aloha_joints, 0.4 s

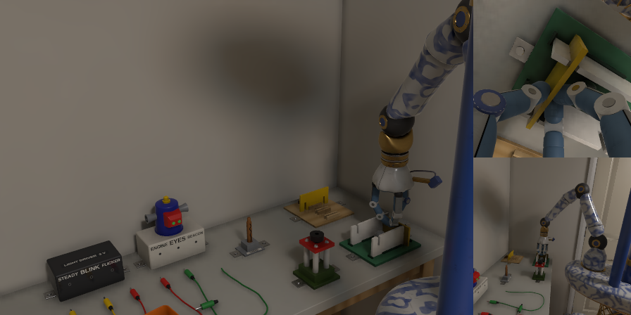R joints 5 20 10 122 -9 37 -103, 446 16 54, 3 -3 -100, -42 91 -5, 1, tips 0 -10 146, 5 5 145, -5 5 145. Torso joints 472. Camera -577 492 639, 93 -11 -36, -13 -99 -4
[0.092, 0.354, 0.181, 2.124, -0.165, 0.645, -1.798, 0.00, 0.000, -0.010, 0.146, 0.005, 0.005, 0.145, -0.005, 0.005, 0.145, 0.472]

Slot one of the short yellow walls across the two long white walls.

[0.091, 0.354, 0.181, 2.123, -0.166, 0.646, -1.797, 0.02, 0.000, -0.012, 0.146, 0.007, 0.006, 0.145, -0.007, 0.006, 0.145, 0.472]
